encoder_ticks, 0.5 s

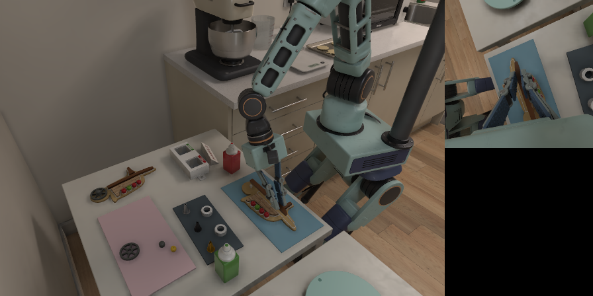R joints -32 22 -16 127 39 46 65, 333 203 81, -20 31 -93, 97 22 -14, 11. Torso joints 281. Base. Camera 631 734 703, -21 -77 -60, -96 27 -1
1689,2298,1871,3488,2490,2570,2782,11,281,0,0,2048

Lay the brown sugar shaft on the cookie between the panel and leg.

1685,2321,1901,3531,2539,2515,2753,8,282,0,0,2048
